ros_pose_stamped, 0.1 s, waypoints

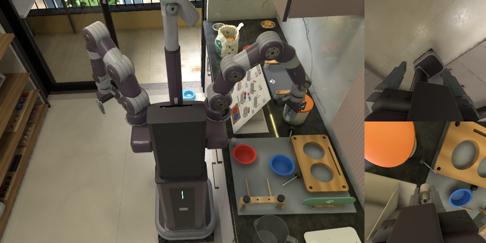R 72 -552 164, -1 -1 -100, -89 -45 1, 26. L 239 369 120, 0 0 -100, 64 -77 0, 94. Base. Camera -848 -28 1260, 64 1 -77, -3 -100 -4
right_pose: {position: {x: 0.0723, y: -0.5522, z: 0.1638}, orientation: {x: 0.852, y: -0.524, z: -0.004, w: 0.006}}
right_gripper: {position: 0.0262}
left_pose: {position: {x: 0.2387, y: 0.3687, z: 0.1201}, orientation: {x: -0.941, y: -0.339, z: -0.002, w: 0.001}}
left_gripper: {position: 0.0940}
base: {forward: 0.0000, left: 0.0000, turn_left: 0.000}

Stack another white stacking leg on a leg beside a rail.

right_pose: {position: {x: 0.1193, y: -0.5701, z: 0.1830}, orientation: {x: 0.840, y: -0.543, z: -0.001, w: 0.002}}
right_gripper: {position: 0.0001}
left_pose: {position: {x: 0.2383, y: 0.3689, z: 0.1201}, orientation: {x: -0.941, y: -0.339, z: -0.002, w: 0.001}}
base: {forward: 0.0010, left: 0.0000, turn_left: 0.000}
